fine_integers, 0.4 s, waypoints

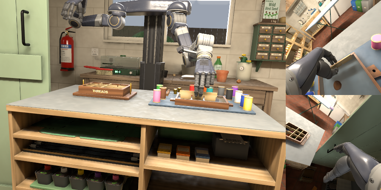R 405 -310 1280, 0 0 -100, 100 0 0, 96, tips 15 -12 123, 21 106 124, 4 106 125, -13 107 122, -28 104 102. L 626 453 963, 1 0 -100, -98 -19 -1, 17, tips 15 -31 124, 23 -62 125, 6 -63 125, -10 -40 66, -22 -39 59. Base. Camera 1576 576 1115, -92 -35 -18, -36 93 5
40462,-31006,127961,-22206,-22200,0,9600,1495,-1206,12306,2111,10567,12423,396,10634,12532,-1254,10670,12162,-2813,10437,10222,62551,45302,96261,-24150,19929,-80,1683,1527,-3084,12391,2347,-6243,12504,623,-6291,12538,-1006,-4013,6619,-2173,-3946,5918,0,0,0

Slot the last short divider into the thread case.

40453,-31014,127964,-22203,-22196,16,9600,1492,-1200,12307,2112,10562,12425,393,10631,12533,-1256,10666,12164,-2815,10434,10224,62542,45236,96438,-24217,19939,-69,998,1527,-3385,12391,2347,-5843,12504,623,-5791,12538,-1009,-4001,6619,-2173,-3962,5916,16,19,3
